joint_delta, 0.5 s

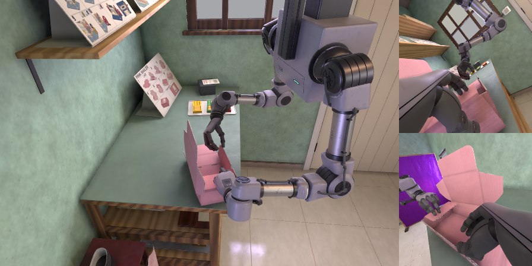R joints -21 9 124 60 -72 -3, 310 -109 898, -25 70 -67, 93 36 3, 21, tips 15 29 124, 22 65 125, 5 65 125, -12 65 122, -32 66 109. L joints -7 12 106 82 -89 -80, 339 112 874, 1 -55 -84, -1 84 -55, 68, tips 15 -5 124, 24 -88 125, 5 -88 125, -11 -40 66, -27 -37 60. Torso joints 532. Base. Camera 553 811 1653, -13 -80 -58, -98 19 -4

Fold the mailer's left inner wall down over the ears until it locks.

R516570508565518324500t500500500i500499500m500499500r500500500l500500500 L500499500497499500499t500501500i500500500m500501500r500500500l500500500 B500500500
